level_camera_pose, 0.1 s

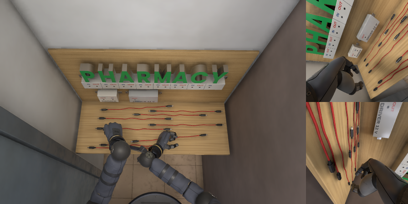R 118 1226 296, 82 57 6, -8 1 100, 15, tips 15 25 124, 15 68 126, 6 43 74, -10 40 66, -21 39 60. L -187 1071 281, -43 90 0, -1 -1 -100, 15, tips 15 -25 124, 15 -68 125, 6 -44 74, -10 -40 66, -21 -39 60. Base. Camera 1287, 0 92 39, 100 0 0
R530806324582557506492501600015t500500500i500500500m500500500r500500500l500500500 L453768320457590500499499400015t500500500i500500500m500500500r500500500l500500500 B500500500

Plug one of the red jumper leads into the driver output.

R528808323582557505494499600015 L449768320453588500499499400015t500500501
